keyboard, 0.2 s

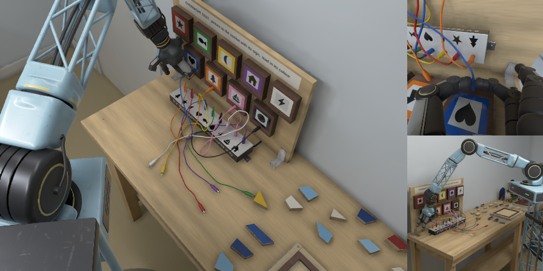R -73 1049 1090, 39 92 5, -62 22 75, 4, tips 0 -18 159, 30 94 176, 0 9 161, -30 95 176. Base. Camera 1156, 0 80 60, 100 0 0

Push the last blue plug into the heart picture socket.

> d3 r1 w3 x4 thumb 0 3 -3 middle 0 -4 -5
